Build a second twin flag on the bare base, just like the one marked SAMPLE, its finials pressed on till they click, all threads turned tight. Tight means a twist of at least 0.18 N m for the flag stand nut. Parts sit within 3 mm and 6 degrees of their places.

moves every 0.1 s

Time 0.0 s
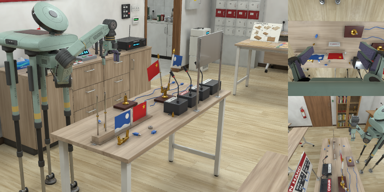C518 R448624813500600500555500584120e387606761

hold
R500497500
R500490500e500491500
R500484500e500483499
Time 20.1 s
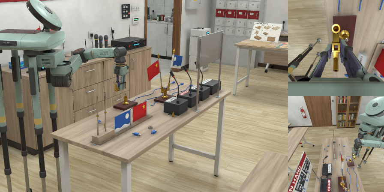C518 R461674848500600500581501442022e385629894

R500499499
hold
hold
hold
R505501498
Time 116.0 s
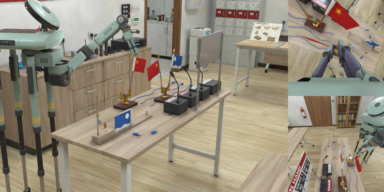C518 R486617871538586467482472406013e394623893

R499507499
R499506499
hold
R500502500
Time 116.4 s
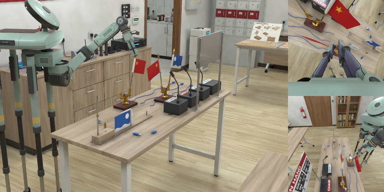C518 R485619870538586467482472406013e393625893

hold
hold
R500502499500500500525
hold
hold
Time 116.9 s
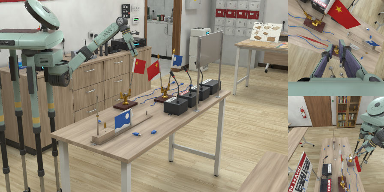C518 R485620870538586467482472406020e393625894

hold
hold
hold
hold
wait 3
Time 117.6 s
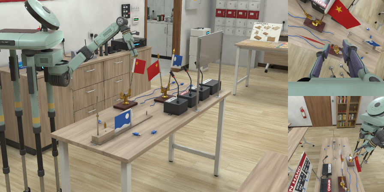C518 R485620870538586467482472406038e393625894

R497493503500500500497
R494486506
R491478508
R488474509
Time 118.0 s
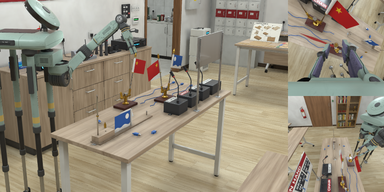C518 R483614872538586467482472406035e392622893

R488477507
R491483504
R496492501
hold
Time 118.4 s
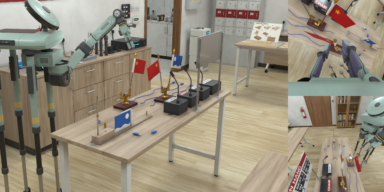C518 R479607874538586467482472406035e391617891

hold
hold
B497497500
B493491500
R499499500 B487484500
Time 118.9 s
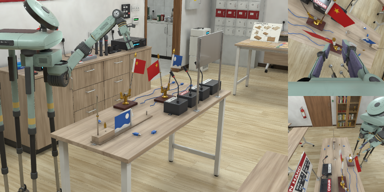C518 R477607872538586467482472406035e390617890

B482479500
R499499499 B478474500
B474469500
B470464500
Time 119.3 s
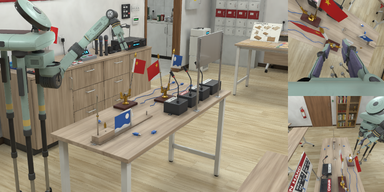C518 R466607861538586467482472406035e380617880

B467461500
B466460500
B465458500
B465458500
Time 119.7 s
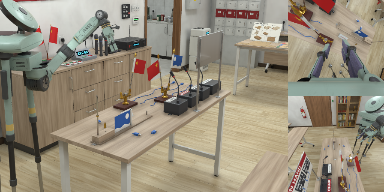C518 R450607845538586467482472406035e364617864

B466460500
B467461500
B470464500
B473468500
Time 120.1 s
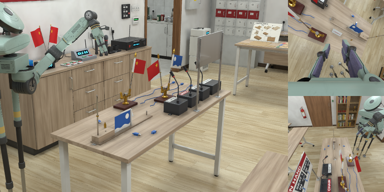C518 R435607830538586467482472406035e348617848

B476471500
B480476500
B485482500
B490488500
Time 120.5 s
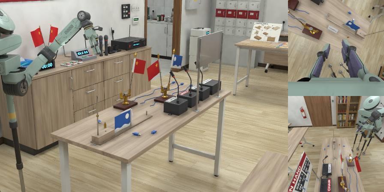C518 R426606821538586467482472406035e339617839

B495494500
hold
hold
R500503495
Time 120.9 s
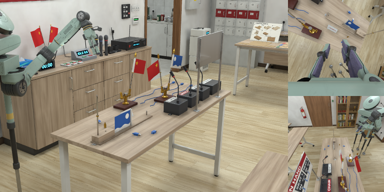C518 R425607820538586467482472406035e337617837

R500507486
R500513474500499499500
R500519465501498497500
R500524456501497495500
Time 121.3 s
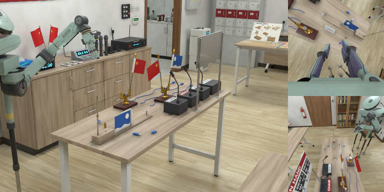C518 R425613808541586469483474405035e335621839

R500526449501495494500
R500528446502494493500
R500529446502494492500
R500529446502494492500
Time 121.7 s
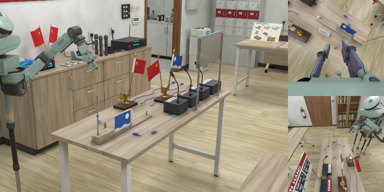C518 R426626785553581476489479403035e332626842

R500528446503493492500
R500528445503493492500e510495496
R500528445503494492500
R501529445503494492500
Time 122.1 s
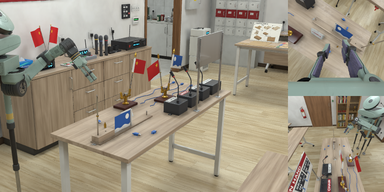C518 R426638762564576486497485401035e336624840

R500527446503494492500
R499527446504494492500e539479475
R499528446504494492500e555492468
R500528445504494492500e568505459
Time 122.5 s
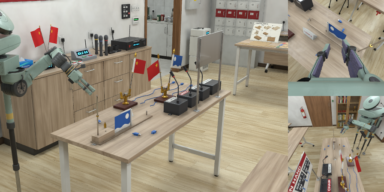C518 R426650739573568497505490401035e352616830

R500527445504494492500e572512449
R499526446505493493500e564502439
R498527446505493493500e553492429
R498527446505494493500
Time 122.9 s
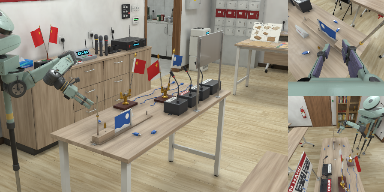C518 R425662716580560509514496401035e380617804

R498526447504495494500
R499522455503496496500
R499519462502498498500
R499515472501499499500e509501463
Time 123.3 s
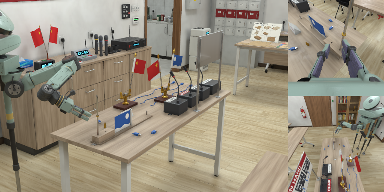C518 R425671697582555516519500402035e392618776

R499511481e503496475
R499505490e501498488
R500502497
hold
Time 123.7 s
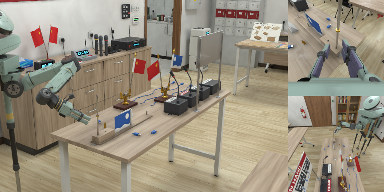C518 R425673693582554516520500402035e393617769

hold
hold
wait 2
R505502499501500500500
R511505499502500500500
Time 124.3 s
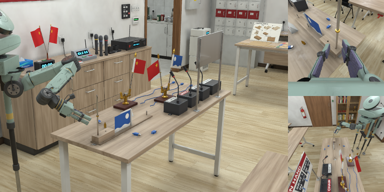C518 R426673693582554517520501402035e393617769

R518510501503500500500
R523513502
R525515504501500500500
R524515505
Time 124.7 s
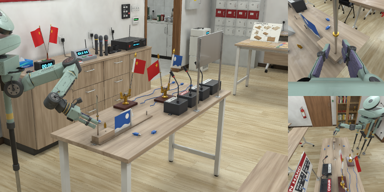C518 R436679694582554519520504402035e394620769

R519512505
R513509503500501500500
hold
hold
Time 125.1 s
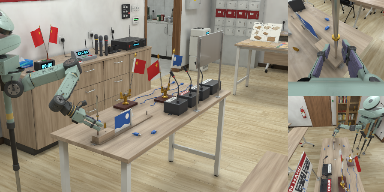C518 R441682695582554518519504402035e395622770

hold
R500500500
R500500500500500500465
hold
hold
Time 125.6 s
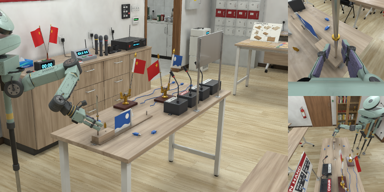C518 R441682695582554518519504402031e395622770

hold
hold
hold
hold
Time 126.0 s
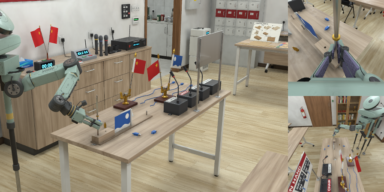C518 R441682695582554518519503402007e395622770

hold
hold
hold
hold
